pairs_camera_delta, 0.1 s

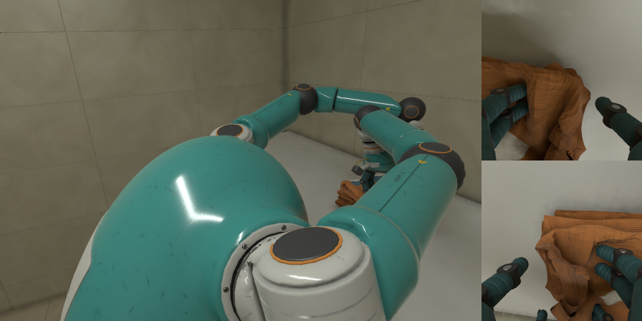R 409 105 790, 33 91 26, -36 -14 92, 77, tips 0 -47 146, 12 47 147, -12 46 147. L 519 83 839, 20 95 23, 37 14 -92, 77, tips 0 48 146, 12 -47 146, -12 -46 147. Base. Camera 490, -5 -94 -34

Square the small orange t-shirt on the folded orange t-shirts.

R: position x=+2 y=+2 z=-5 rotation rx=-0.1 ry=+0.0 rz=+0.0 grip=+1 thumb thumb_x=+0 thumb_y=+0 thumb_z=+0 index index_x=+0 index_y=+0 index_z=-1 middle middle_x=+0 middle_y=+0 middle_z=+0 | L: position x=+3 y=+2 z=-5 rotation rx=-0.1 ry=+0.1 rz=+0.0 thumb thumb_x=+0 thumb_y=+0 thumb_z=+0 index index_x=+0 index_y=+0 index_z=+0 middle middle_x=+0 middle_y=+1 middle_z=+0 | base forward=+0 left=+0 turn_left=+0.0
